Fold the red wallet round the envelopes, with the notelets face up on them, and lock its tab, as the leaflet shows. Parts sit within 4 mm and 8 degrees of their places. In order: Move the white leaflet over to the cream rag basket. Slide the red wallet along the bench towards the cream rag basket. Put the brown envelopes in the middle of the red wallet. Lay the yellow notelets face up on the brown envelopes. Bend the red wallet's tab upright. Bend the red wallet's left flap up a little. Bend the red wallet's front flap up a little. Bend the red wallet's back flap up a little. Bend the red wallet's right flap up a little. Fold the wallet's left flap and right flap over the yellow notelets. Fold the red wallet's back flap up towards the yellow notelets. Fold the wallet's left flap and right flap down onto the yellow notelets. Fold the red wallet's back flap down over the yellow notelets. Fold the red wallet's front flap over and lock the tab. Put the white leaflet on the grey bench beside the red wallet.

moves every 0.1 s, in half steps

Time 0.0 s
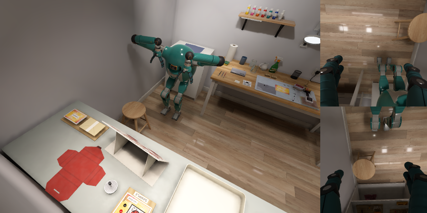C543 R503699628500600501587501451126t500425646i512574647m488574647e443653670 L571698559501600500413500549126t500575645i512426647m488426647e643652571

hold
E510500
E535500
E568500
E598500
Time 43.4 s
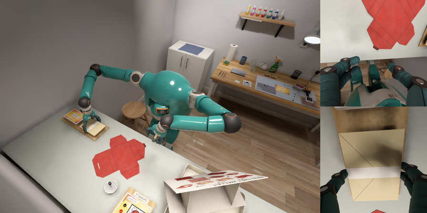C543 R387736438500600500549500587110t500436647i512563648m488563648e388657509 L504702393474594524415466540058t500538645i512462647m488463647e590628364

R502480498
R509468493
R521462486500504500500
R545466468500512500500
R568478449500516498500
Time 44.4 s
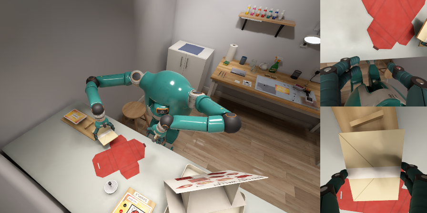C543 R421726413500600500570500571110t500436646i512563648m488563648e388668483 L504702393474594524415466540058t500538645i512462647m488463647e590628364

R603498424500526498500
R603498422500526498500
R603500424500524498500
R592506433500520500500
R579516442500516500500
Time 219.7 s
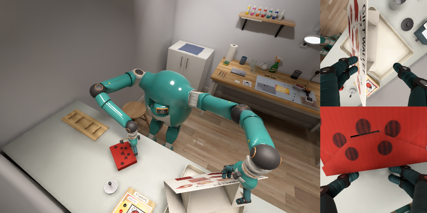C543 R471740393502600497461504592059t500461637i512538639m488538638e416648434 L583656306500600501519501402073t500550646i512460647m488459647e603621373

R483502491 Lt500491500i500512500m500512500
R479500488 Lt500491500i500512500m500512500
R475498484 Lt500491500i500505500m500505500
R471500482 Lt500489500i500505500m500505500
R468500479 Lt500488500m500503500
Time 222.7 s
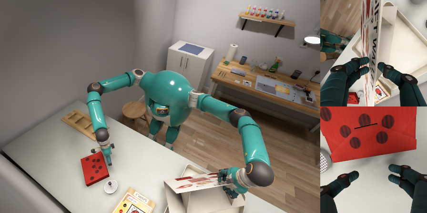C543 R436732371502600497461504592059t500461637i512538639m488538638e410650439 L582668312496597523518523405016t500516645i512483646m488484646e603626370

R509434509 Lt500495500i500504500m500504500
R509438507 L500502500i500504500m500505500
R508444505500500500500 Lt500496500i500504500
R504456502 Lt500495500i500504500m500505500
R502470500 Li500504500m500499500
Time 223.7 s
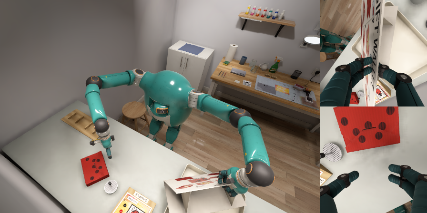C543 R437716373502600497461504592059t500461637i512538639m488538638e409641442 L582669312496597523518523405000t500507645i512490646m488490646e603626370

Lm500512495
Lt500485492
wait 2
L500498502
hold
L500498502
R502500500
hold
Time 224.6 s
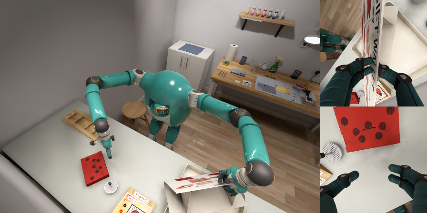C543 R438716373502600497461504592059t500461637i512538639m488538638e409641442 L582668313496597523518524405000t500507645i512491646m488491646e603626370

hold
R491492511t500494508i500504507m500504507 L499494510498500500500
R478482524t500485508i500512507m500512508 L496488522494500500500
R462466545t500476507i500523507m500523507 L493480540488500499500
R451456562t500472502i500528503m500528503 L490474553482500497500
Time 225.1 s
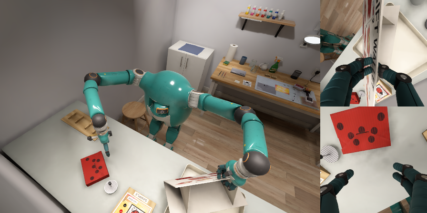C543 R432711379502600496461504592093t500443646i512554647m488554647e405638448 L581665318496598517518518403000t500507644i512491646m488491646e609625374

R442452573500498500500t500479501i500523501m500523501e459466583 L489470563478500496500
R437456583500494500500 L488472567478500496500
R436464593502488500500t500495500i500506500m500506500 L488474569480500496500
R435472601502484502500t500496499i500503500 L488476569480500496500
R435478605500482502500t500498499 L487474563482500497500
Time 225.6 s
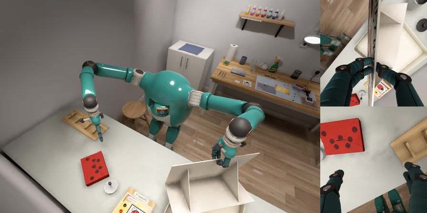C543 R415701404502600496453504588126t500425646i512574647m488574647e395632474 L578659336500600497519497402000t500506644i512491646m488491646e625628386

R435480607500482500500 L485472557486502497500
R435480609502480500500 L480466547492504497500
R435482609502480500500 L471462538496506500500
R435482607502480502500 L457466537500510500500
R439484601502482502500 L443476539500514500500
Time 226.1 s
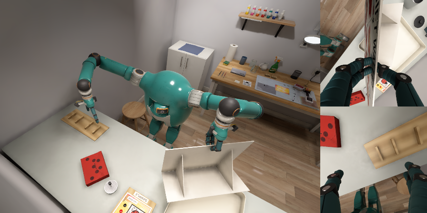C543 R399696432502600497438504578126t500425645i512574647m488574647e392634506 L569650347501600491513491401000t500506644i512491646m488491646e626627387

R451486584502484500500 L432486545500516500500t500486493m500512495
R463488561500488500500 L424492550500518500500
R479494534500494500500 L417496553502522500500
R491498513 L413498557502526500500
R498500502 L411498557500528500500e453460486
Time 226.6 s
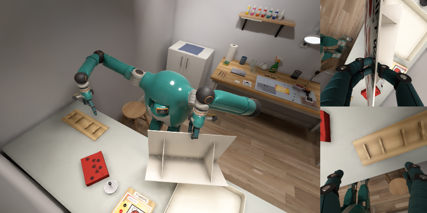C543 R392694444503600497432504573126t500425645i512574647m488574647e395635520 L548649361500600491493491401000t500507644i512491646m488491646e617619383

L409500559500528500500e447458488
L409498559500528502500e439460487
L409500559500528502500e433462486
L409498559500528502500e429460490
L409500559502528500500e422464492
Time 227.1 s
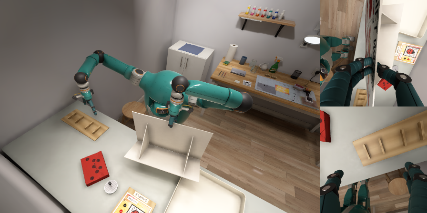C543 R392694444502600497432504573126t500425645i512574647m488574647e395635520 L524649377497600491467491406000t500507644i512491646m488491646e600608379

L409502557502528500500e418468495
L411502557500528500500
L419508554500524502500
L428518546500518502500
L437528537500512502500
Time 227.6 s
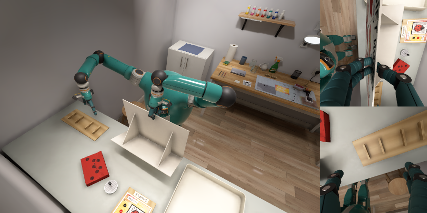C543 R392694444502600497432504574126t500425645i512574647m488574647e395635520 L502652390496600492448491415000t500507644i512491646m488491646e578602378

L445536532500508500500
L452540528500506500500
L458538525500504502500e456498502
L470528518500504502500m500513494e470498504
L481516512e480498502
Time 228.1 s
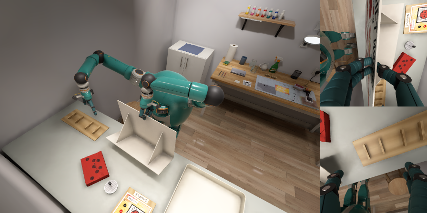C543 R392694444503600497432504574126t500425645i512574647m488574647e395635520 L491662397495600492444491418000t500507644i512491646m488491646e565601378

L490508505
L496500502
hold
hold
L500508502
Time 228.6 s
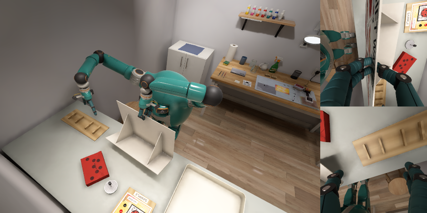C543 R392694444503600497432504574126t500425645i512574647m488574647e395635520 L490663397495600493444491418000t500507644i512491646m488491646e563601378

L500518502500500502500
L498532502502500502500
L498538502504500502500
L494536498
L491528491504500500500
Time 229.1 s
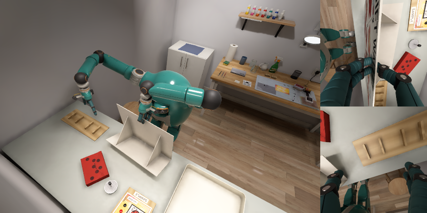C543 R392694444503600497432504574126t500425645i512574647m488574647e395635520 L489672397494600495444492417000t500507644i512491646m488491646e562604376

L484522479506500499500
L477516466508500495500
L470512455511502493500
L466512449515502491500
L464514449515500489500
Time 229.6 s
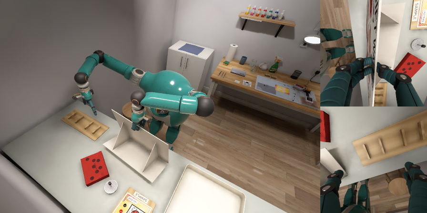C543 R392694444502600497432504574126t500425645i512574647m488574647e395635520 L482676387500600505443505418000t500507644i512491646m488491646e556611372

L466518451515500489500e454530492
L468520453515500489500e452532494
L471524457513500491500i500510496e454534494
L477526464511500491500e460532497
L480524470511500493500
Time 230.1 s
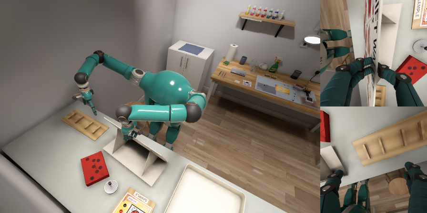C543 R392694444503600497432504574126t500425645i512574647m488574647e395635520 L474681376509598518445520419000t500507644i512491646m488492646e544620370

L486520479508500495500
L491516487
L496510496500502498500
R500500502
hold
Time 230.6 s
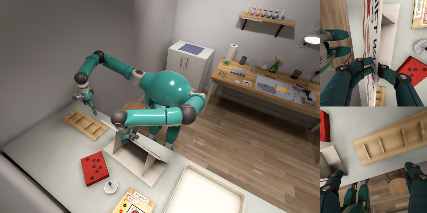C543 R392694444503600497432504574126t500425645i512574647m488574647e395635520 L472683373512597521445524420000t500507644i512491646m488492646e539624370

hold
Lt500489495i500507498m500510496
L502502502t500496498i500503499m500503498
Lt500501500i500499500m500499500
Lt500502500i500498500m500498500
Lt500503500i500496500m500496500
Lt500503499i500495500m500495500
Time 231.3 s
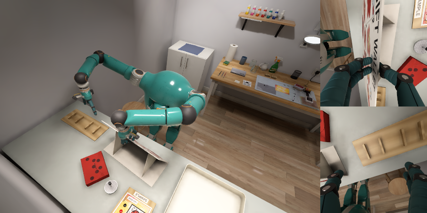C543 R392694444503600497432504574126t500425645i512574647m488574647e395636520 L472683373512597521445524420005t500511645i512489646m488489646e539624370

Lt500514500i500488501m500488501
L500496500t500508500i500495501m500496501
L498490496498500502500t500516500i500489501m500490501
L495482492t500517500i500484500m500485500
L491470487494500503500t500522500i500477500m500476500
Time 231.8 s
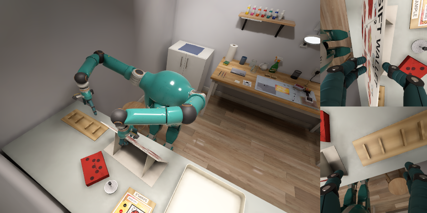C543 R392694444503600497432504574126t500425645i512574647m488574647e395635520 L472681372511597520444523420033t500527645i512476647m488478647e539623371

L487460483492500505500t500500501i500496500m500496500
L492454481490500505500t500502500i500495500m500494500
L502454480487498507500t500507500i500491500m500491500
L525448486483498509500t500519499i500480499m500480499
L549446490481500510500t500526499i500474499m500474499
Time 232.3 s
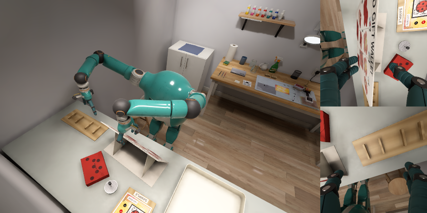C543 R392694444503600497432504574126t500425645i512574647m488574647e395635520 L473667367504600507444508418074t500546646i512455647m488455647e543616373

L571454494481500510500t500527500i500472500m500474500
L589468497485500507500t500523501i500479501m500475500
L600482500490500505500t500513501i500488500e613476497
L608492501494500503500t500506500i500493499
L610496499496500504500t500505499
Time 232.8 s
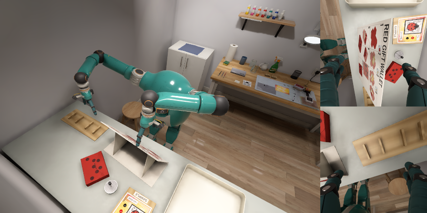C543 R392694444503600497432504574126t500425645i512574647m488574647e395635520 L498661366497600496444495417126t500572647i512428647m488426647e571609372

L604500499496500502500t500504499
L582498501t500502499
L554500500498500500500
L526500500
hold
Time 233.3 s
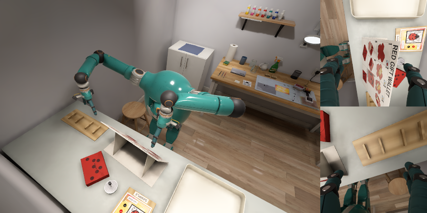C543 R392694444503600497432504574126t500425645i512574647m488574647e395635520 L514661366496600493444492418126t500575645i512427647m488426647e591612373

hold
hold
hold
hold
hold
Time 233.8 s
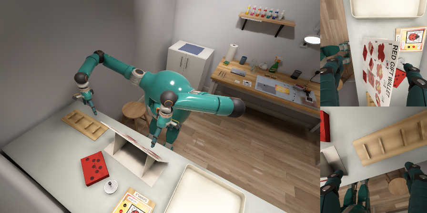C543 R392694444503600497432504574126t500425645i512574647m488574647e395635520 L514661366496600494444493418126t500575645i512427647m488426647e590612373

hold
hold
hold
hold
hold
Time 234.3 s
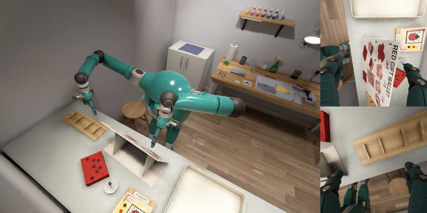C543 R392694444503600497432504574126t500425645i512574647m488574647e395635520 L514661366496600494444493418126t500575645i512427647m488426647e590612373

done
